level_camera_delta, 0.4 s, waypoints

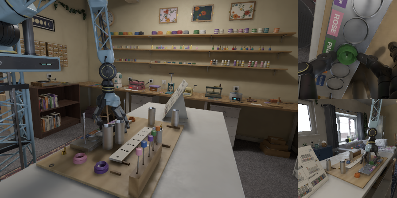R -192 314 771, 0 100 -1, 100 0 -9, 42, tips 0 -35 175, 30 95 176, 0 31 178, -30 94 176. Base. Camera 369, 1 21 98, 100 -5 0

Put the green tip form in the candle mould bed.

R500503500500500500516t500492500i500511494m500509500r500512494 B500500500
